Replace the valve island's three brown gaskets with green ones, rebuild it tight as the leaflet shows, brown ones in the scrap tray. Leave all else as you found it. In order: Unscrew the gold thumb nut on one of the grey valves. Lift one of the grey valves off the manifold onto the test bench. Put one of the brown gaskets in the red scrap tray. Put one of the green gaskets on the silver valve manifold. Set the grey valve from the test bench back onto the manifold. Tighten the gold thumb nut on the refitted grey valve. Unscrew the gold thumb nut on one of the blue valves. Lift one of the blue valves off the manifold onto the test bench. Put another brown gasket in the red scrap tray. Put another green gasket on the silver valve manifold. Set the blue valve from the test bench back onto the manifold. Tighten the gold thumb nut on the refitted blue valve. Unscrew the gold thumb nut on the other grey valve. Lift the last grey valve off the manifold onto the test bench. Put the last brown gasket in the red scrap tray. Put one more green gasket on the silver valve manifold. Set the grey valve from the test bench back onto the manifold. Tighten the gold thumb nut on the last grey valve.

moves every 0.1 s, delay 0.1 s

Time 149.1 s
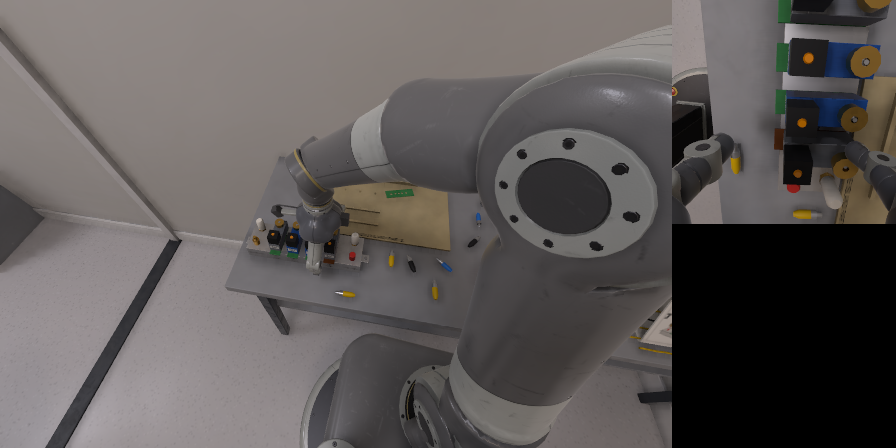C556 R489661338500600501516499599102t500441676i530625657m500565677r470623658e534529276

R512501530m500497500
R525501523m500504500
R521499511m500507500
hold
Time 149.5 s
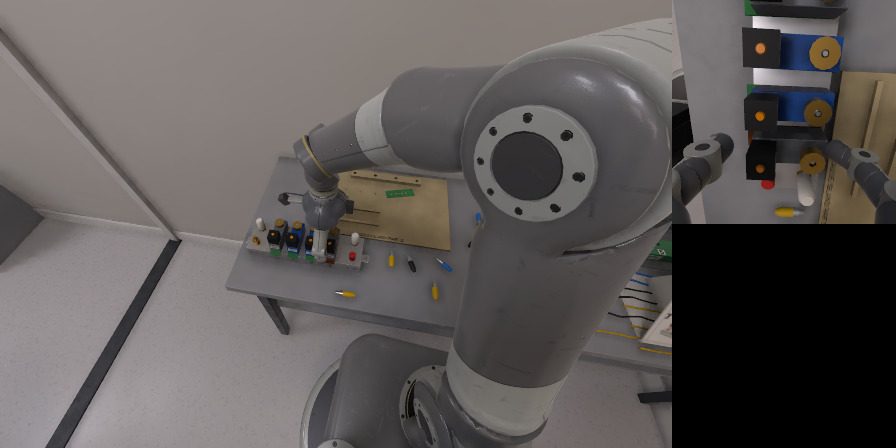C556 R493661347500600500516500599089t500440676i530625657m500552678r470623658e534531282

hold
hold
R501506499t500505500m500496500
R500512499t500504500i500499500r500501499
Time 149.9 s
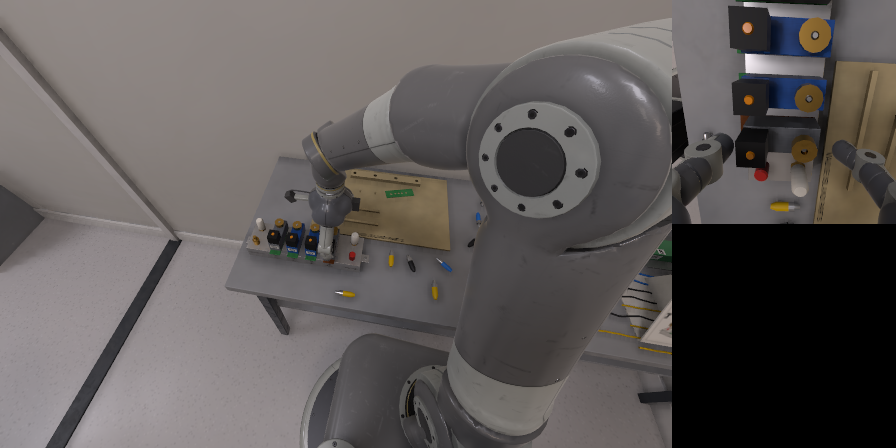C556 R495661349500600500516500599094t500440676i530625657m500557678r470623658e535531282

R499514499i500500499m500497500
R500511499i500500499m500497500
R500507499t500505500i500497503m500493500r500499501
Rt500499500i500501500m500498500r500502498
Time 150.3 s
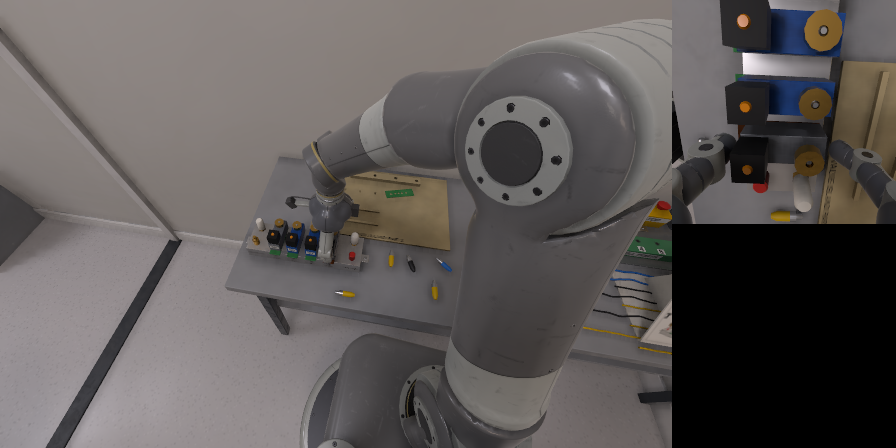C556 R495667348500600500516500599087t500443676i530624657m500554678r470623659e534532285

Rt500501500m500501500
Rt500499500
Rt500504500m500495500
Rt500512500m500490500
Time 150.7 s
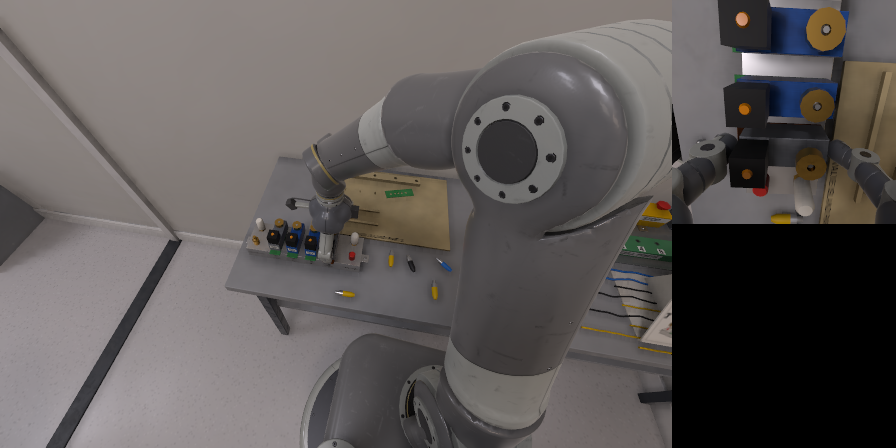C556 R495667348500600500516500599085t500444676i530625657m500552678r470622660e534532286

R501500500500499500500t500504500m500494500r500502498
Rt500508499i500496503m500488498r500499501
Rt500512498i500492506m500479496r500495504
R500500500t500514498i500492507m500477496r500492506
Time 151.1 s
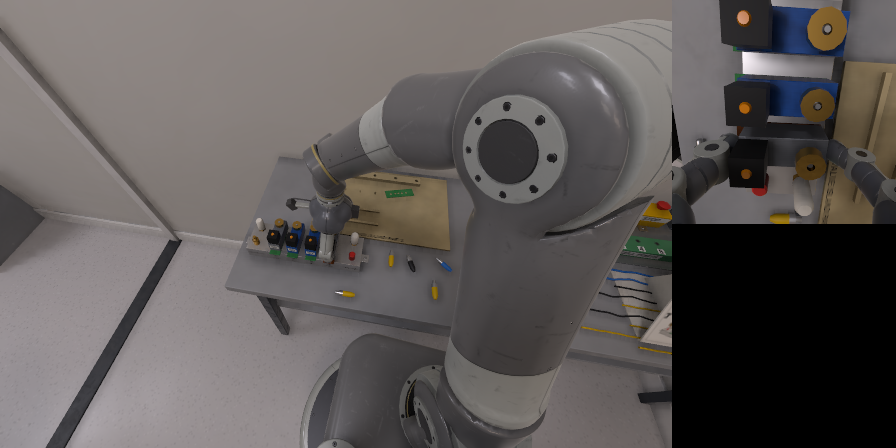C556 R495667348500600500516500599076t500449676i530622659m500548678r470621661e534532286

Rt500517498i500492506m500475496r500491507
Ri500492506r500492506
Ri500491506r500492505
Rr500495503
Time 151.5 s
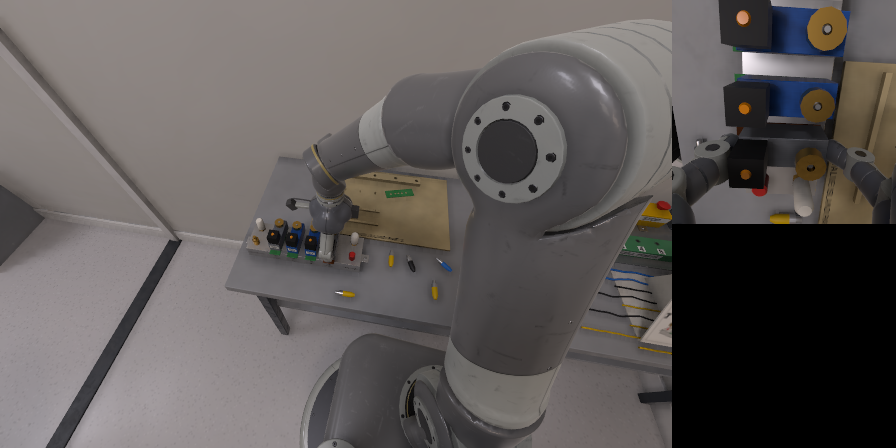C556 R495667348500600500516500599074t500449676i530609670m500547678r470611668e534532286

Ri500501499r500496502
Rr500494503
hold
R500498500r500493503
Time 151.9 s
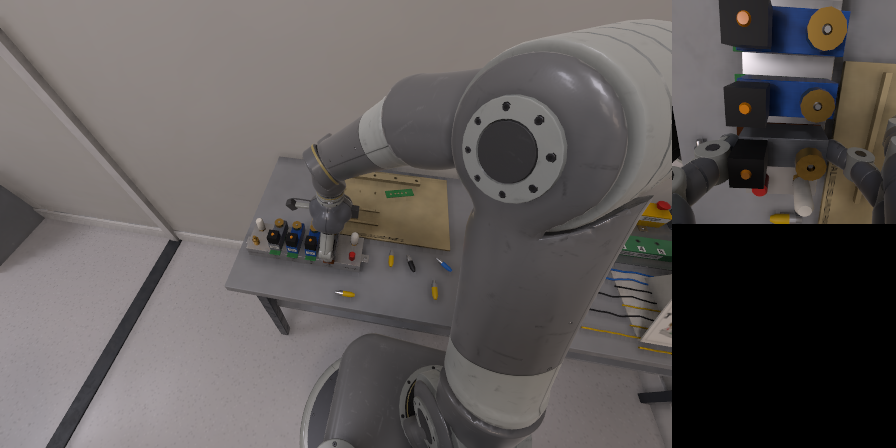C556 R495667348500600500516500599074t500450676i530602674m500547678r470604672e534532286

R500494500r500494503
R500487500r500494503
R500476500
R500467500
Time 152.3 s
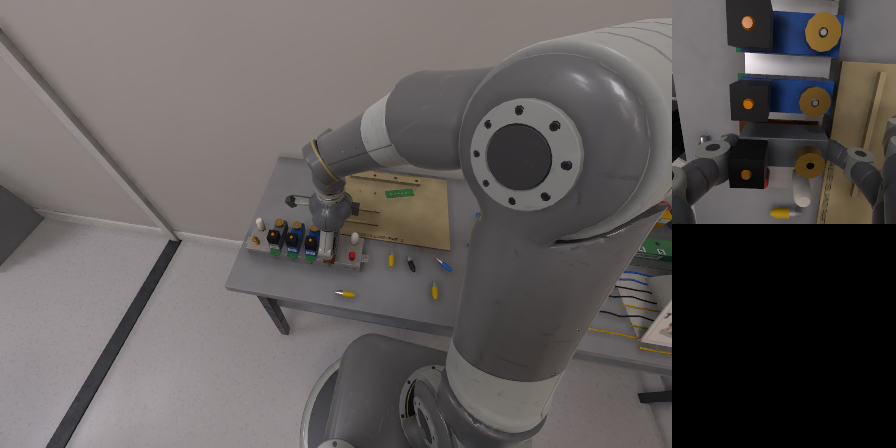C556 R495663348500600500516500599074t500450676i530602674m500547678r470597675e534531284

R499466498500499500500
R497472495500496500500
R495482493500488500500
R493491491499479500500
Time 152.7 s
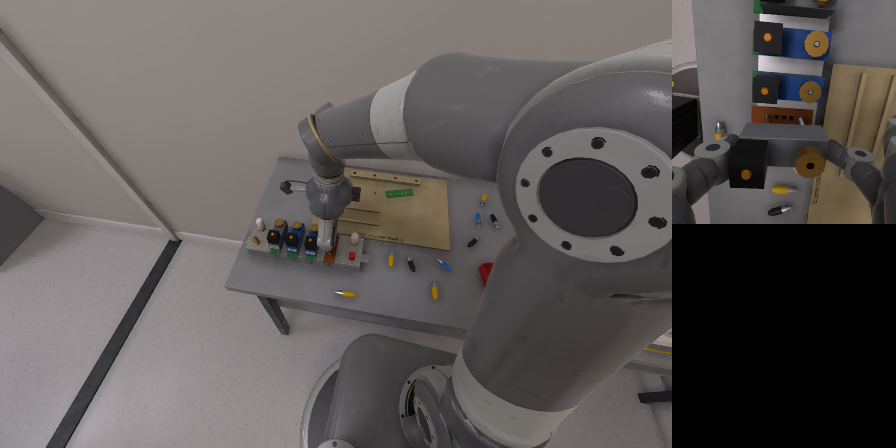C556 R494650347500600501511499599074t500450676i530602674m500547678r470596676e537528275

R491497487499473499500
R490500485500470500500
R489500483500469500500
R490499483500470500500
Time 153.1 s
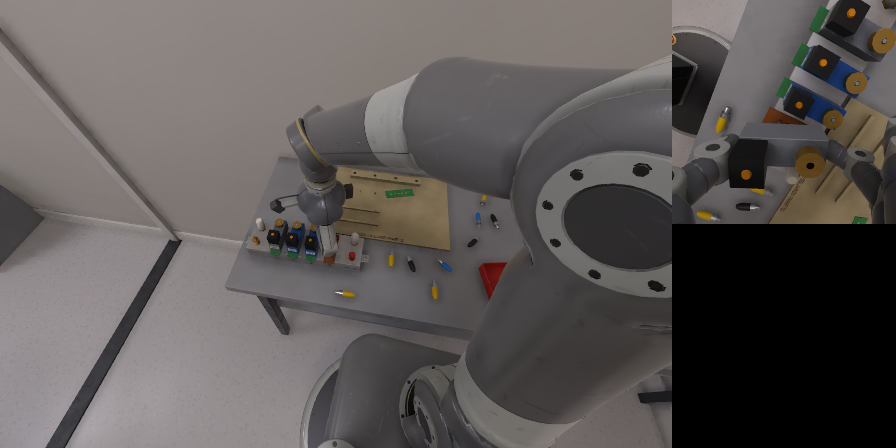C556 R490649341500600500468500595074t500450676i530602674m500547678r470596676e537528271

R489499484499470500500
R489500484499469500500
R490501484500469500500
R491502485500470500500
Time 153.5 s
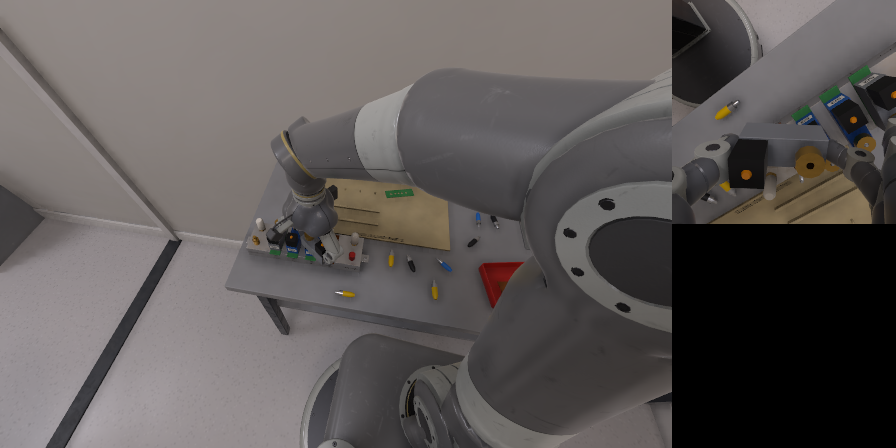C556 R485649333500600500428500569074t500450676i530602674m500547678r470596676e537527268

R492503487500470500500
R492506488499471500500
R492510488499475500500
R492516489500480500500
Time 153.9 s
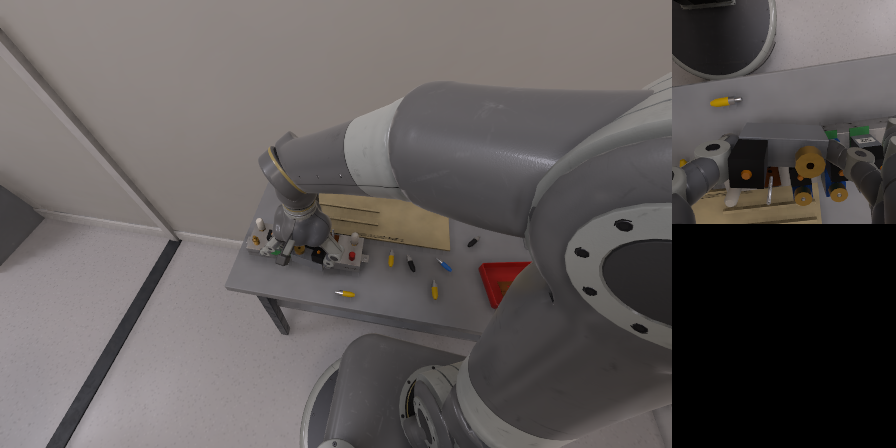C556 R482652327500600500405500530074t500450676i530602674m500547678r470596676e537527267

R494527491500489500500
R496536494
R498539497500500501500
R500537499
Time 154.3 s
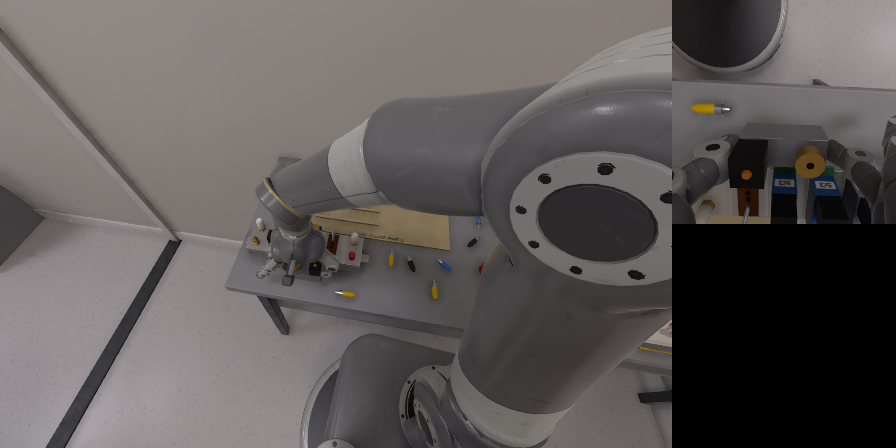C556 R479665324501600499401501516074t500450676i530602674m500547678r470596676e534529274

R501527500
R501518500
R500511499
R500507499
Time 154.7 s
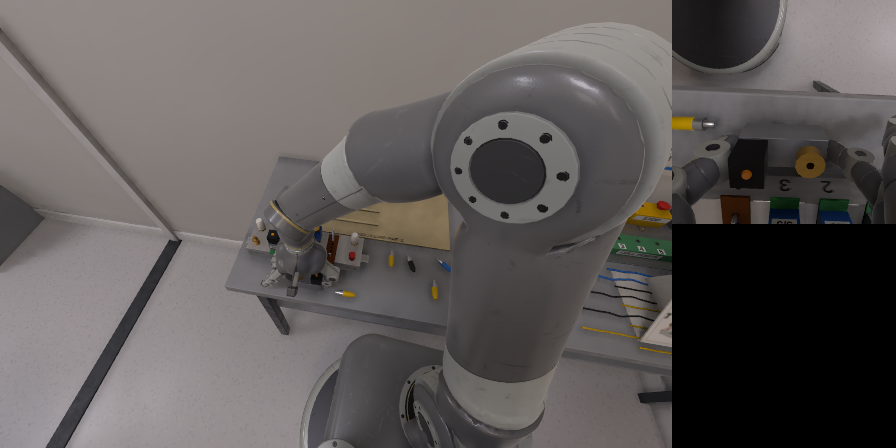C556 R479677324500600499401500516074t500450676i530602674m500547678r470596676e530532284

R500504500
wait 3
Rt500508499i500503498m500487498
Rt500499500i500501500m500499500
Rt500498500m500501500
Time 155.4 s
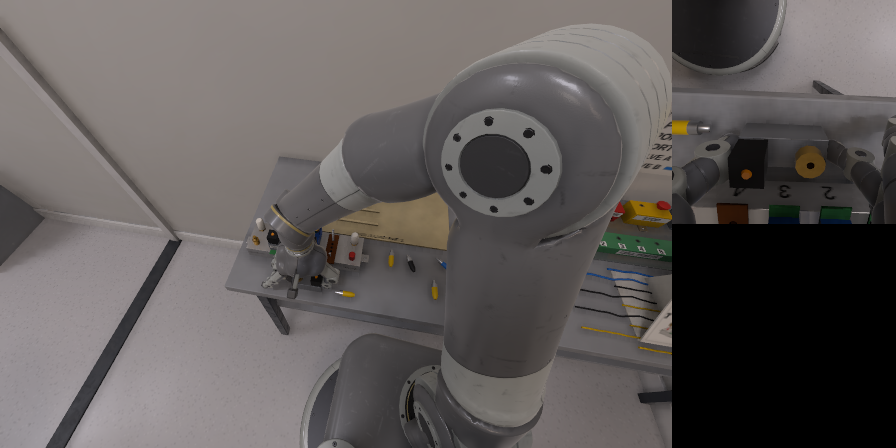C556 R479678324500600500401500516074t500450676i530602674m500547678r470596676e529533285

R500499500t500497500m500503500
R500494500t500497500m500503500
R501486500t500494500i500507496m500507500r500508496
R501473500i500513491m500506500r500517491
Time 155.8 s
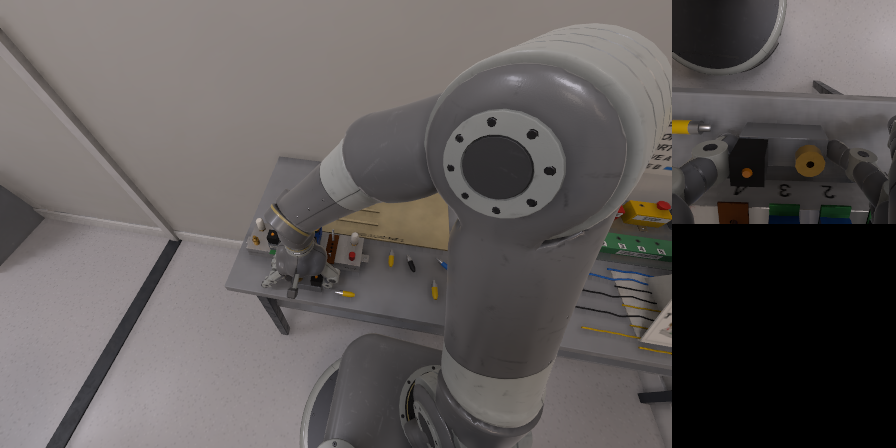C556 R479677323500600500401500516080t500447676i530603674m500550678r470596676e529532284

R500463501t500497500i500516489m500504500r500519489
R502456504i500514489r500516489
R504456507500501499500i500510492r500510492
R506468509500510499500i500507494r500510492
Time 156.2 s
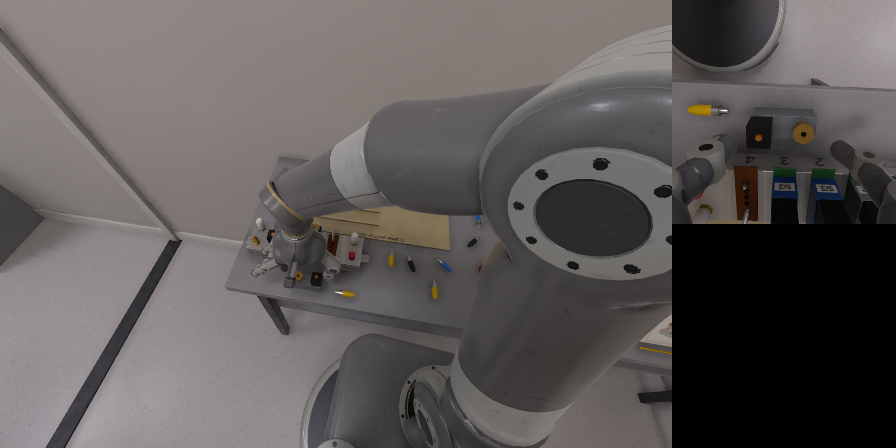C556 R480662324499600500401499516089t500443676i530617664m500555678r470614666e534528273

R508483511499521500500r500508494
R509492513499530500500i500502498
R509495514500535500500
R510497515500536500500r500501498
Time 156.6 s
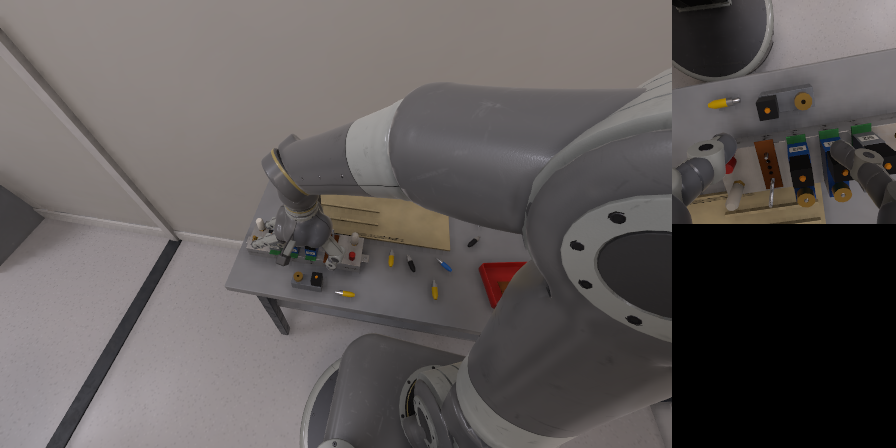C556 R483652329500600500410500544089t500443676i530624658m500555678r470624658e537527267

R512499517500536500500
R513501518500536499500r500503497
R513501518500536499500
R512501519500535500500
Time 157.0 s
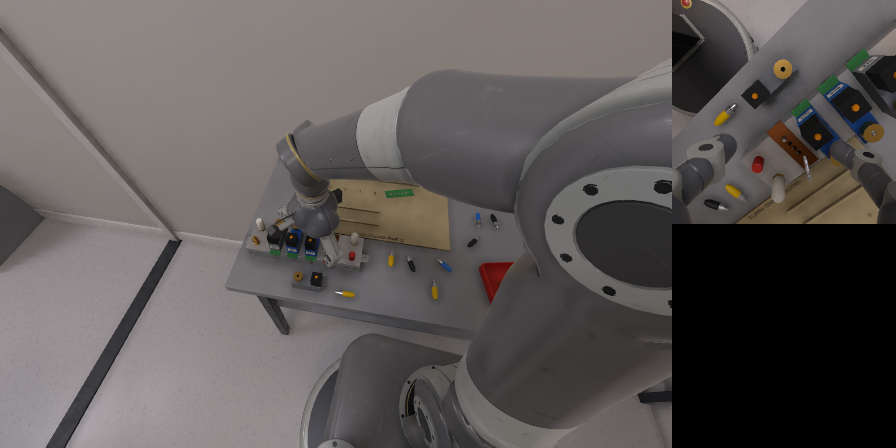C556 R488652337500600500448500585089t500443676i530624657m500555678r470620661e537528271

R513502518500534500500
R511502516500531500500r500505496
R508501513501525500500
R506500508501517500500r500503497
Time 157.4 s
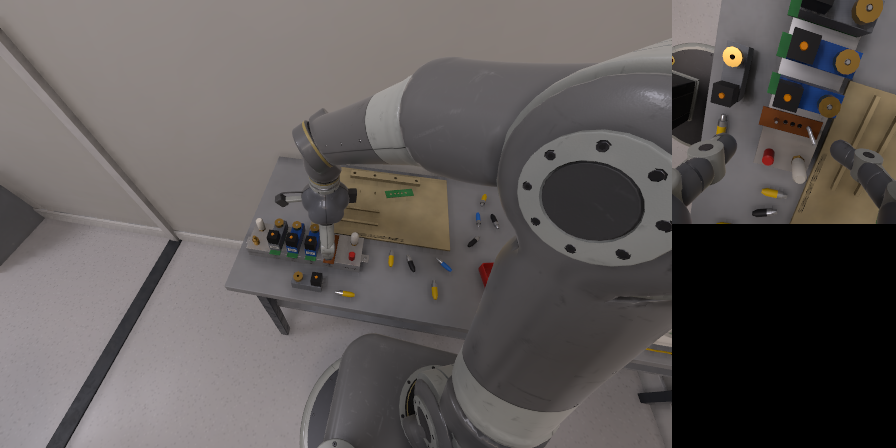C556 R493652344500600499498501600089t500443676i530624657m500555678r470622659e536529275

R504500505500510500500
R502500503500504500500r500499501
hold
R500500499
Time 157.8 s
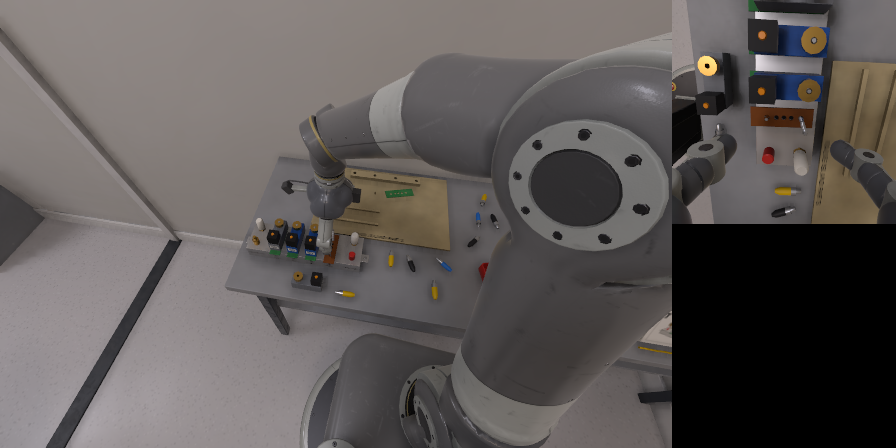C556 R495653347500600499516501599089t500443676i530624657m500555678r470625656e536529276

hold
R500501500t500504500m500496500
R500504500t500505500m500495500
R500509500t500505500m500495500
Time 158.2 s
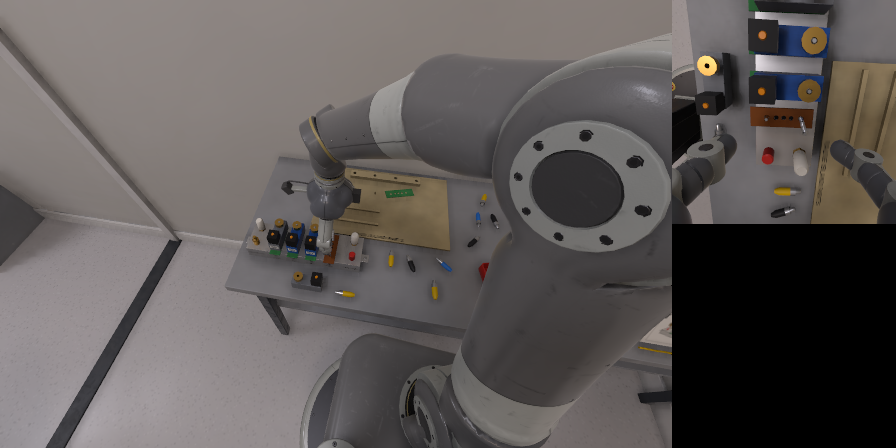C556 R495653347500600500516500599088t500443676i530624657m500555678r470624657e536529276

R500517500t500505500m500495500
R500524500t500502500
R500527500t500507500i500496504m500489499r500497503
R501527500t500502500i500499500m500497500r500500499
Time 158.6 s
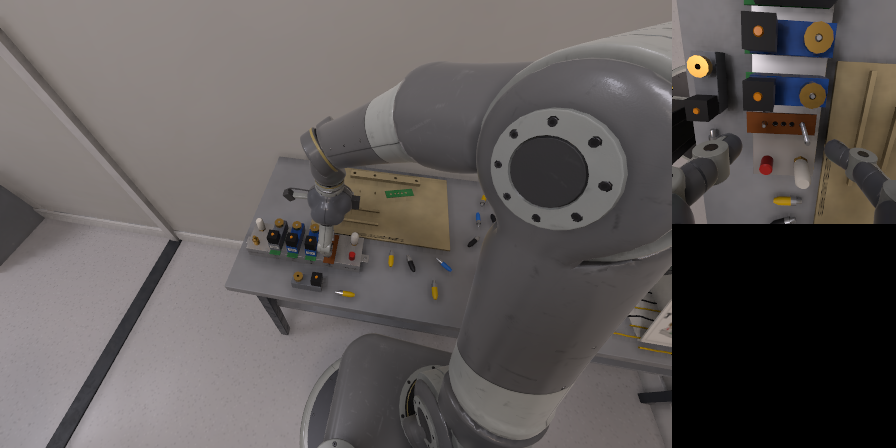C556 R495660347500600499516500599077t500448676i530624657m500549678r470624657e535530281

R501520499t500509500i500496503m500488499r500497502
R500512499t500499500i500502498m500504500r500502498
R500507500
R500505500
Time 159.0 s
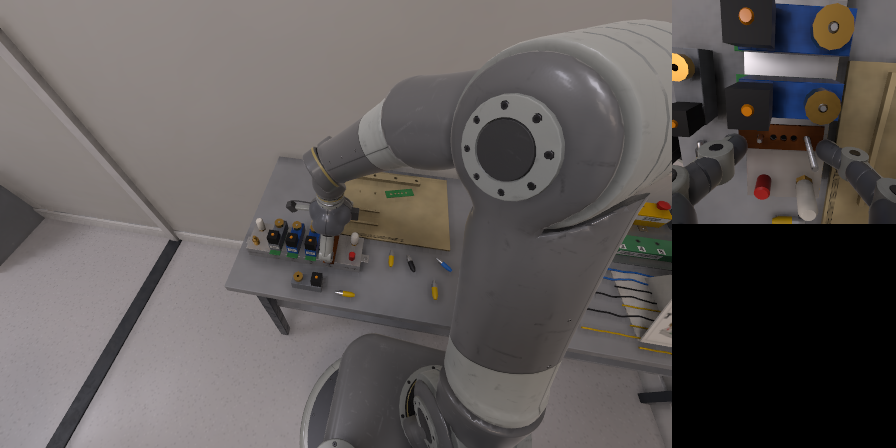C556 R495669347500600499516501599063t500454676i530622659m500540677r470622659e534532286

R500504500
R500504500
hold
hold
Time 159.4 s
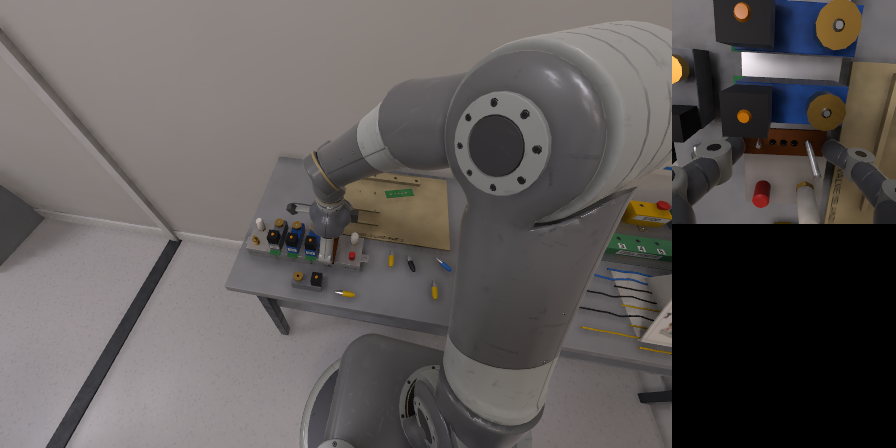C556 R495671347500600500516500599073t500451676i530624657m500547678r470625657e533533288

hold
Rt500504500m500496500
Rt500506500m500494500
Rt500504500i500499501m500495500r500498502
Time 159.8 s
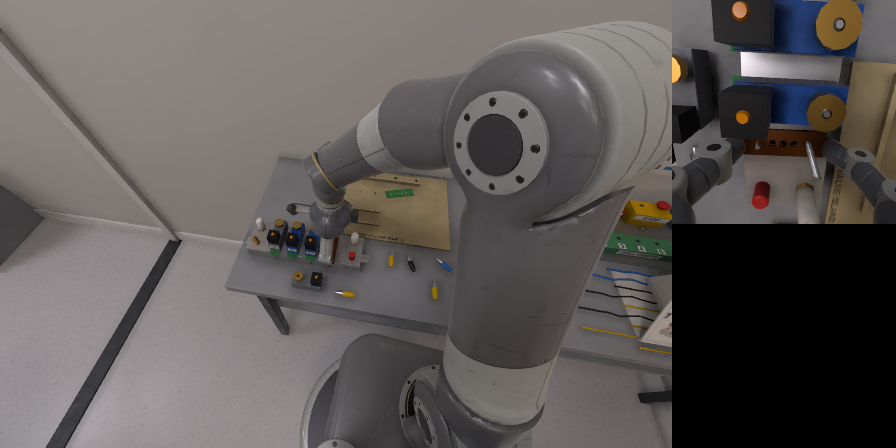C556 R495671347500600500516500599071t500451676i530624657m500546678r470625657e533533288

Rt500507499i500493506m500490499r500493506
Rt500511499m500484498
Ri500492506r500492506
Ri500492506r500492506
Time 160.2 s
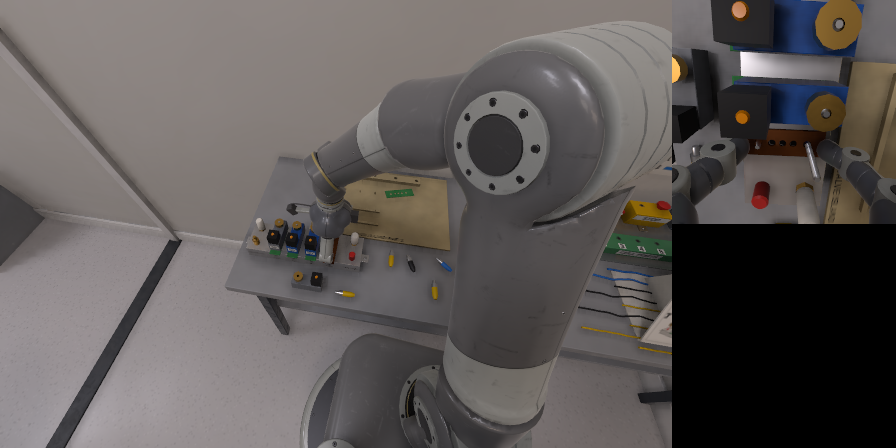C556 R495671347500600500516500599064t500455676i530619662m500542678r470619662e533533288

Ri500492506r500492506
Rt500510498i500492505r500492505
Ri500492505r500492505
Ri500492505r500492505
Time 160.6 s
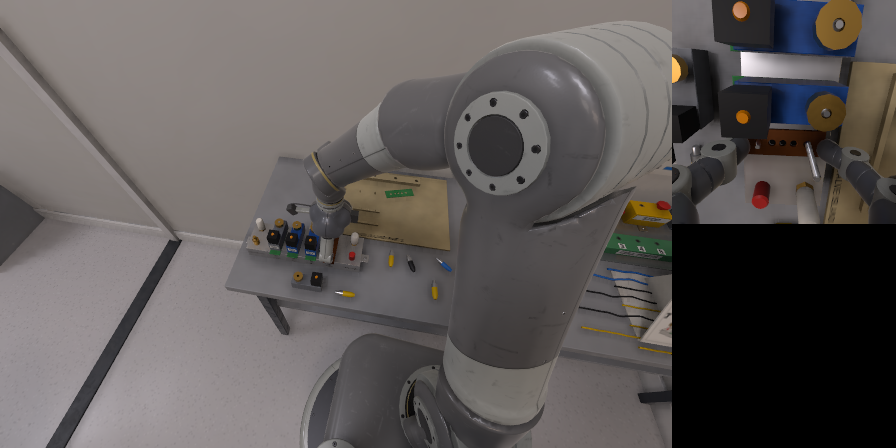C556 R495671347500600500516500599063t500455676i530609669m500542678r470610668e533533288

Ri500492505r500492505
R500499500i500492505r500492505
R500495500i500494503r500493504
R500488500
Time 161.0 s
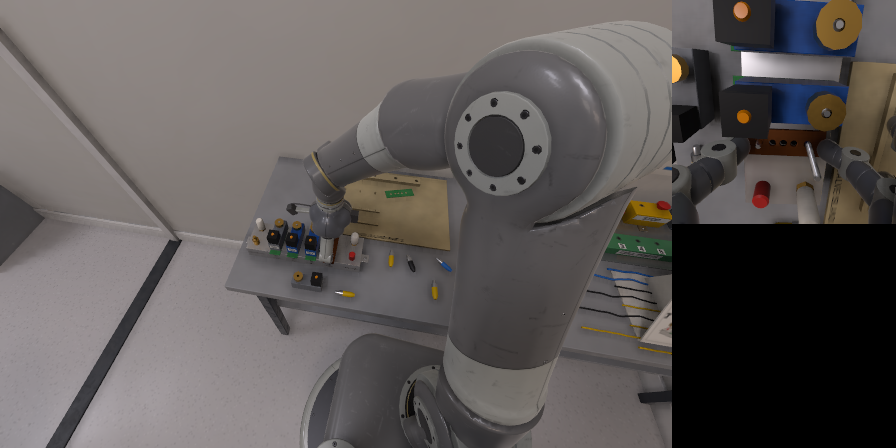C556 R495671347500600500516500599063t500456676i530600674m500542678r470601674e533533288

R500479500
R501470500i500497501
R502459500
R504453500500501500500
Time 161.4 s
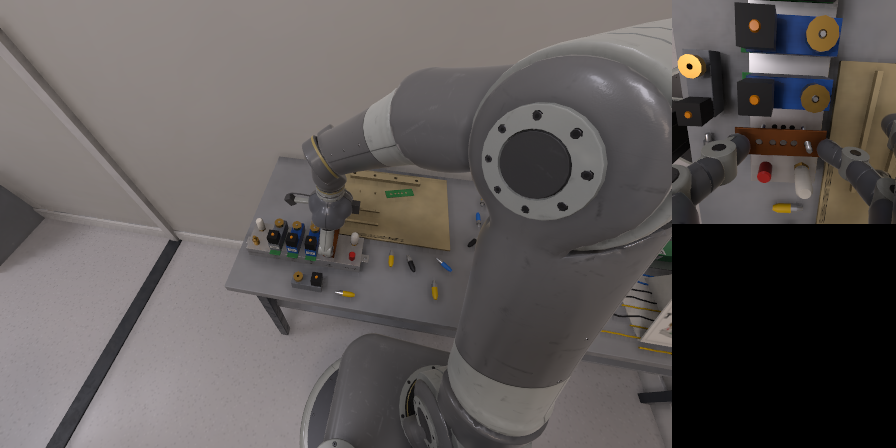C556 R495660347500600500516500599063t500456676i530596676m500542678r470598676e535531282

R515460502500505499500
R529471505500509499500
R546485508500514499500
R559495509501519499500
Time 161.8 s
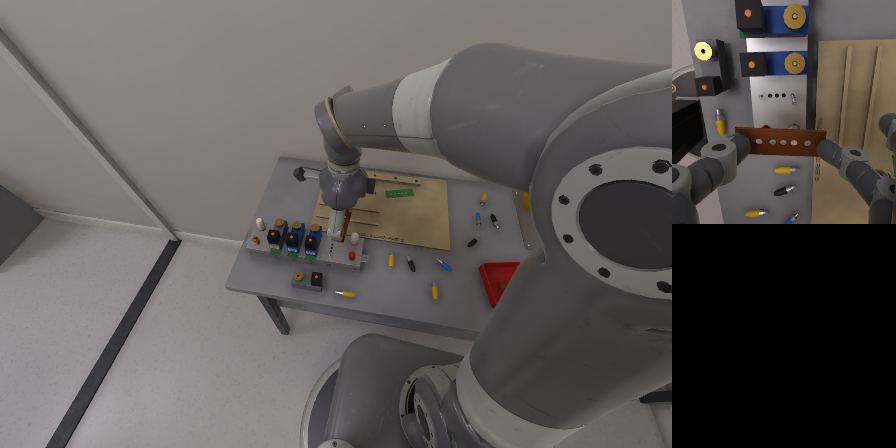C556 R504644349500600501526499597063t500456676i530595676m500542678r470598676e539527270

R564500510501520499500
R565501509501520499500
R566501505501520498500
R567502499502519498500
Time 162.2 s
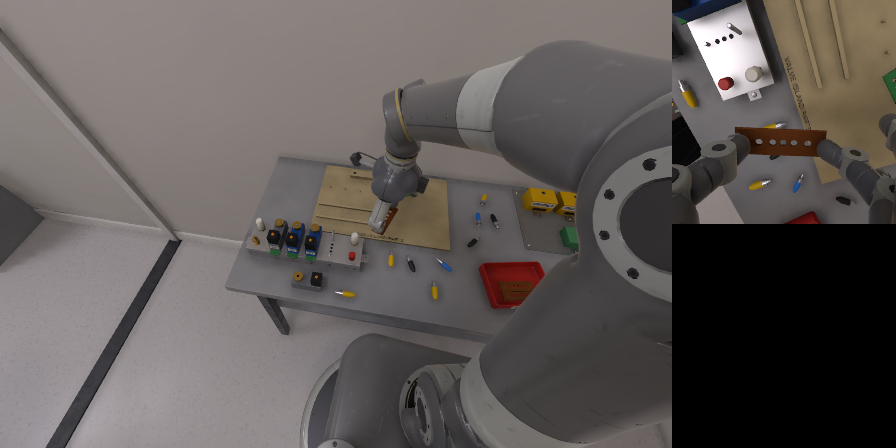C556 R533644353502600502554497584063t500456676i530595676m500542678r470598676e543526266

R566504492502517498500
R565505488501516498500
R564506485501519498500
R563507481501523498500
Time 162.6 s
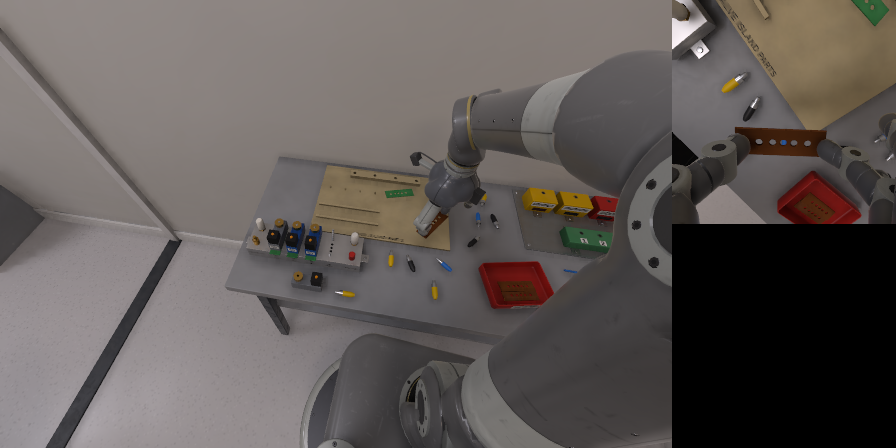C556 R562646350504600504575495566063t500456676i530595676m500542678r470598676e546526264

R562507478501524497500
R562508477501524497500
R561509475500524497500
R559509474500522497500
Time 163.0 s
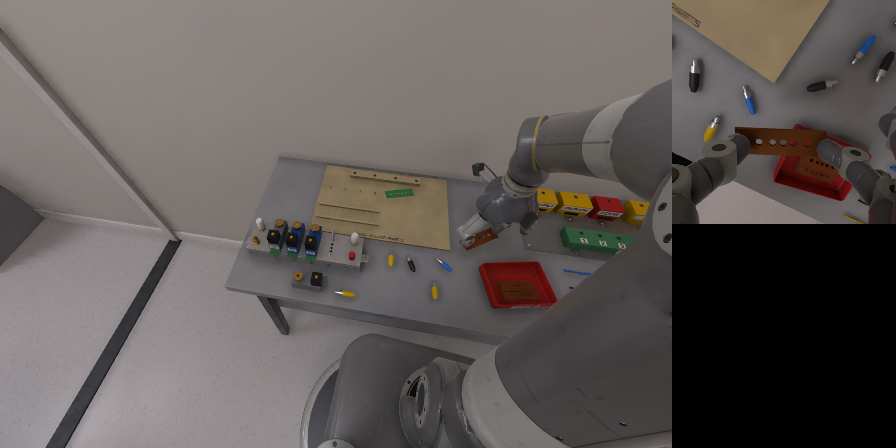C556 R590649341508600503594492534063t500456676i530595676m500542678r470598676e549526263

R552508476500519497500
R543507480500515497500
R529505486500510498500
R517503491500506498500
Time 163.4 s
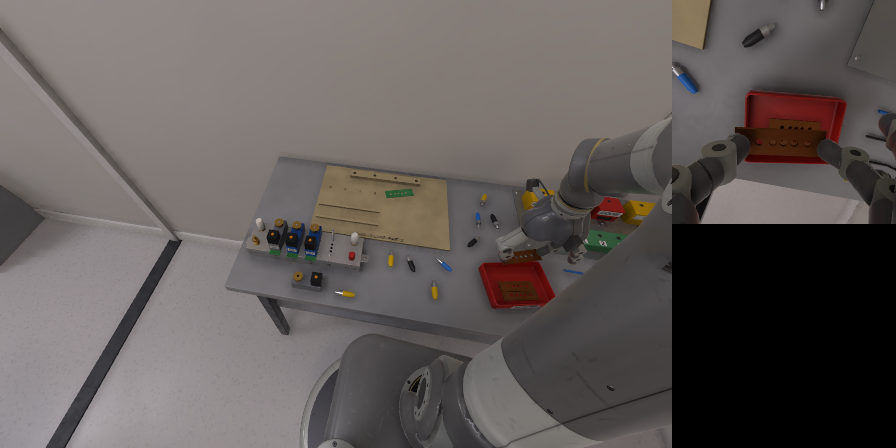C556 R611652331511599501599489508063t500456676i530595676m500542678r470598676e553527267

R508501496500503498500
hold
hold
hold
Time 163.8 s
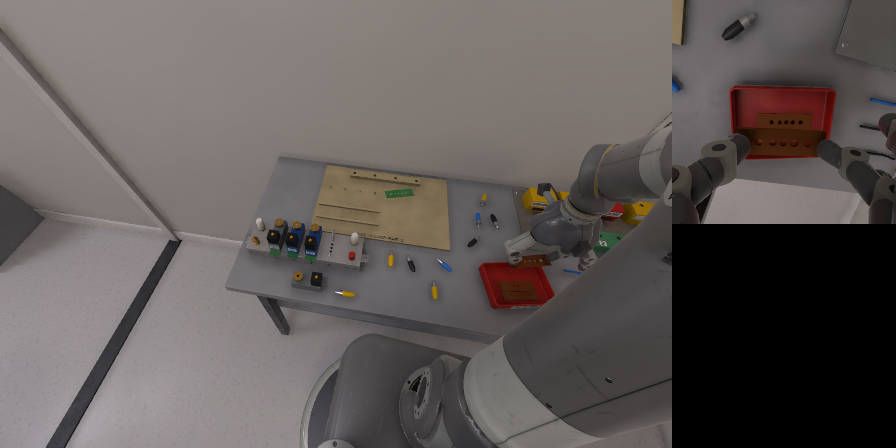C556 R615653330512599500599488504063t500456676i530595676m500542678r470598676e554527268

R501505501
R503512501
R506523501
R507531501
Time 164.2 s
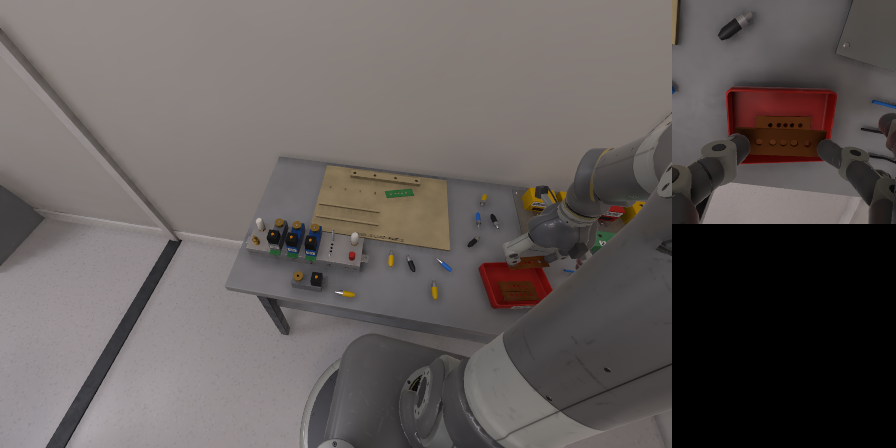C556 R616657330512599500599488505063t500456676i530595676m500542678r470598676e555528270

R507531501
R506528501
R504526500
R503524500
